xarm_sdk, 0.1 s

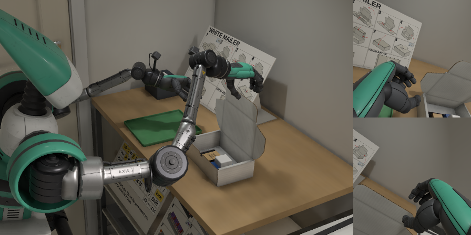R 730 -44 1109, 38 5 -92, 92 4 38, 39, tips 15 20 124, 21 74 125, 4 75 125, -12 74 122, -28 76 109. L 675 196 979, 30 -82 -49, -94 -35 -1, 27, tips 15 -26 124, 21 -68 125, 4 -68 125, -13 -69 121, -28 -71 110. Base. Camera -95 -1323 1834, 37 80 -48, 91 -41 2
right.set_servo_cartesian([729.6, -44.3, 1108.8, 157.7, -1.8, 93.3])
right.set_gripper_position(349)
right.move_thumb(15.1, 19.9, 123.9)
right.move_index(20.9, 74.0, 125.2)
right.move_middle(4.0, 74.5, 125.3)
right.move_ring(-12.5, 74.4, 121.9)
right.move_little(-27.8, 76.5, 109.4)
left.set_servo_cartesian([675.2, 196.0, 979.0, -179.4, -60.8, -70.3])
left.set_gripper_position(236)
left.move_thumb(15.2, -26.1, 123.8)
left.move_index(21.2, -67.6, 124.9)
left.move_middle(3.9, -67.9, 125.1)
left.move_ring(-12.6, -68.8, 121.3)
left.move_little(-27.8, -71.0, 109.5)
base.move(0.0, 0.0, 0.0)

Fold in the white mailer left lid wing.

right.set_servo_cartesian([740.6, -6.2, 1103.2, 156.1, -0.5, 92.9])
right.set_gripper_position(351)
right.move_thumb(15.3, 19.5, 123.9)
right.move_index(20.9, 74.1, 125.1)
right.move_middle(3.8, 73.8, 125.3)
right.move_ring(-12.5, 74.7, 121.8)
right.move_little(-27.7, 76.3, 109.4)
left.set_servo_cartesian([715.8, 199.2, 984.9, -181.2, -71.5, -67.0])
left.move_thumb(15.3, -25.7, 123.9)
left.move_index(21.2, -67.9, 125.0)
left.move_middle(3.8, -67.7, 125.2)
left.move_ring(-12.6, -68.6, 121.1)
left.move_little(-27.8, -70.8, 109.5)
base.move(0.2, -0.1, 0.0)
